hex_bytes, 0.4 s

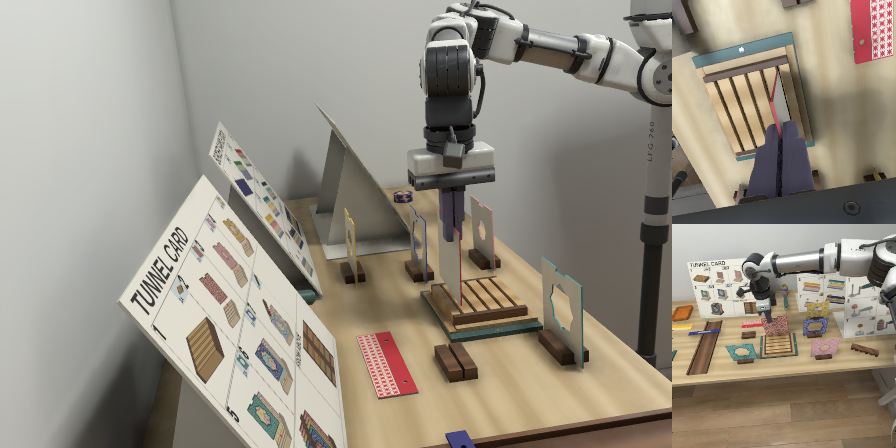R 139 293 885, -1 100 5, -99 0 -12, 1. Base. Camera 1235, -3 29 96, 100 9 0

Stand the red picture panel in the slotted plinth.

80C80487580981B7E3FF4800800800
